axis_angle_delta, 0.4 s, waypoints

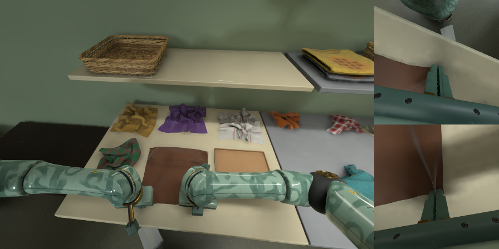R 292 -10 838, 5 0 -100, 1 -100 0, 2. L 276 182 837, 6 0 -100, -16 99 -1, 2. Base. Head 6 46. Camera 136 8 1406, 69 7 -72, 10 -100 0

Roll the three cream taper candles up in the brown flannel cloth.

right position: -1.2 -0.1 0.8; rotation: -0.43 -0.18 -0.88 0.1; gripper: 0.4
left position: -1.2 0.1 0.6; rotation: 0.71 0.12 -0.70 0.3; gripper: 0.0
base: 0.0 0.0 0.0
